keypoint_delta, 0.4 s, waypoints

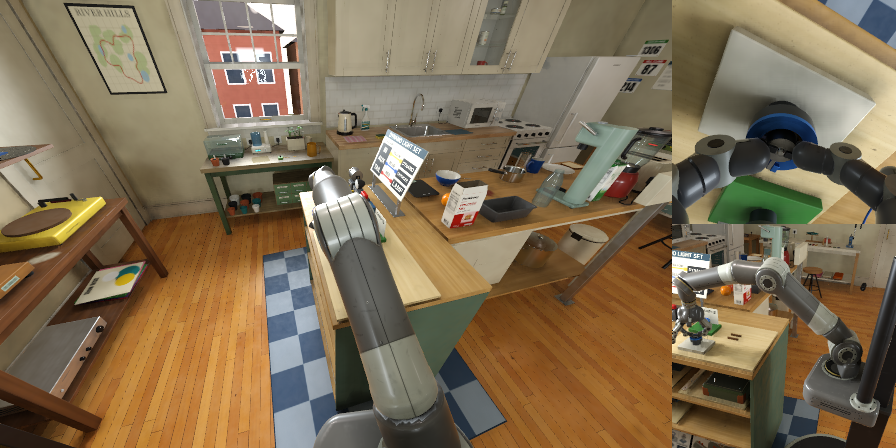R 2 602 729, 15 98 13, -62 0 78, 15, tips 0 -22 158, 30 95 176, 0 16 161, -30 95 176. Base. Camera 683, 0 59 81, 100 0 0

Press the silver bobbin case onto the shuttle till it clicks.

R500498500492499511509500489t500503500i500499501m500495499r500499500 B500500500
